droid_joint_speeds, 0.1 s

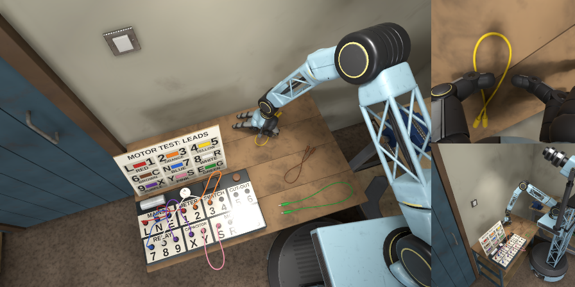R joints -12 58 12 101 -21 19 -21, 679 257 5, 4 7 -100, 52 85 8, 26, tips 0 -25 157, 30 124 157, 0 24 160, -30 125 157. Torso joints 523. Camera 108 483 1172, 42 0 -91, -14 -99 -6

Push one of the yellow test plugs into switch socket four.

[-0.01, 0.00, -0.01, 0.02, 0.00, -0.02, 0.01, 0.85, 0.000, 0.018, -0.001, 0.000, 0.000, 0.000, 0.000, -0.025, 0.000, 0.000, 0.000, 0.000, -0.002]
